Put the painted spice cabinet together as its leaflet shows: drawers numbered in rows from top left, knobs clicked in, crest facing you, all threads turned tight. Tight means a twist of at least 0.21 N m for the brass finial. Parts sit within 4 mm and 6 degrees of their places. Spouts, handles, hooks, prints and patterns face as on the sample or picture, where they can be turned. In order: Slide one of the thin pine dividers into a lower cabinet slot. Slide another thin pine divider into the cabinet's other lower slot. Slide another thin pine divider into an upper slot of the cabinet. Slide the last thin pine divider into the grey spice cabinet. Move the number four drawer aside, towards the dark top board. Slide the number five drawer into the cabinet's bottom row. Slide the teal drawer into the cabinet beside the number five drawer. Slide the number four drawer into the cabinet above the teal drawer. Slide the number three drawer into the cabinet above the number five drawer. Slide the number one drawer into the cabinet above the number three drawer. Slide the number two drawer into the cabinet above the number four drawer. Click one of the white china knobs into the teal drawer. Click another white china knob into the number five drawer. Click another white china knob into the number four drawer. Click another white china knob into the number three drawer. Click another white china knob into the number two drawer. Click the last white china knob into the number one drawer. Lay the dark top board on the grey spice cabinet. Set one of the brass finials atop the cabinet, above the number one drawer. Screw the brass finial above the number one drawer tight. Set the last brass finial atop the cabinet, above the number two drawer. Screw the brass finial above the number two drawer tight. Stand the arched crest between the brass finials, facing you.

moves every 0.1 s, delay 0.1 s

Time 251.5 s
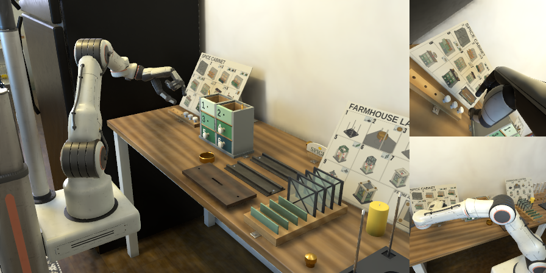C523 R469641697556581482578455544021t522537676i521597678m509562605r486557593l470556584e405570591

R507512516488489508500
R509513513488489507500
R510514511488489507500
R511515510488489508500
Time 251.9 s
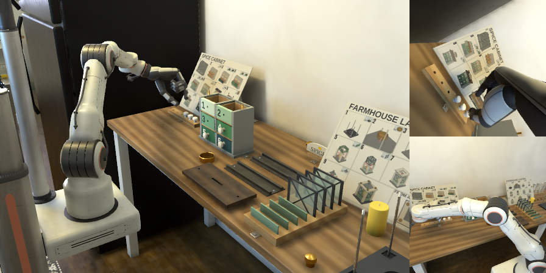C523 R470646704551582475575473561021t522537676i521597678m509562605r486557593l470556584e408575596

R511515509487489508500
R511514509488490507500
R507509506492493505500
R504503501
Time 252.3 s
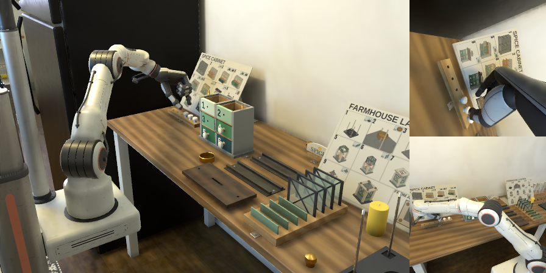C523 R475654709545582464565497576021t522537676i521597678m509562605r486557593l470556584e413582602

hold
hold
R500506499
R499514499
